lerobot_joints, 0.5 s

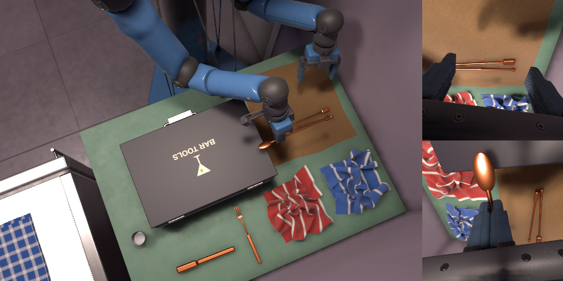R joints -41 21 108 -11 -109 -57, 493 87 182, 37 8 -93, -93 -2 -37, 5. L joints 30 -18 141 15 -108 -39, 337 298 119, 34 -10 -94, 28 96 0, 94. Torso joints 657. Base. Camera 674 -210 1339, -21 8 -97, 37 93 0
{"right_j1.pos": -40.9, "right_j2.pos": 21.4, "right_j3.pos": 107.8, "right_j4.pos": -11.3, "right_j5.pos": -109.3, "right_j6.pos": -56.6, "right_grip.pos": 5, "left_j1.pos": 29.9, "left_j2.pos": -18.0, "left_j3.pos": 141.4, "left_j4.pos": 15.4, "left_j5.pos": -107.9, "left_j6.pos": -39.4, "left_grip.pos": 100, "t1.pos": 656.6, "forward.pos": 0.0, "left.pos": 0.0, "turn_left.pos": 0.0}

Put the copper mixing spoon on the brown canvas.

{"right_j1.pos": -49.8, "right_j2.pos": 25.5, "right_j3.pos": 98.4, "right_j4.pos": -11.2, "right_j5.pos": -106.6, "right_j6.pos": -47.0, "right_grip.pos": 0, "left_j1.pos": 29.8, "left_j2.pos": -18.0, "left_j3.pos": 141.4, "left_j4.pos": 15.4, "left_j5.pos": -107.9, "left_j6.pos": -39.3, "left_grip.pos": 100, "t1.pos": 656.5, "forward.pos": 0.2, "left.pos": 0.2, "turn_left.pos": 0.0}
